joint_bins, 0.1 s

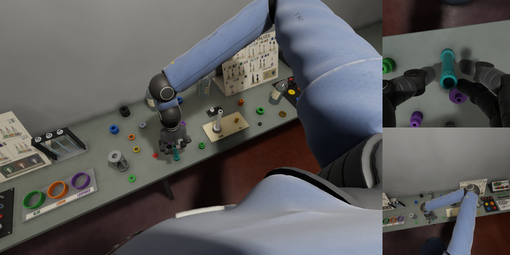R joints 88 29 -118 126 -67 -18 99, 510 -99 124, -1 0 -100, 11 99 0, 29, tips 0 -27 176, 15 25 178, -15 25 178. Torso joints 906. Base. Head -21 57. Camera 123 -31 889, 51 -19 -84, -36 -93 0

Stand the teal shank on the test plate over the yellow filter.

127 128 128 128 128 127 127 49 128 128 128 128 128 128 128 128 128 128 128 128 128 128 128
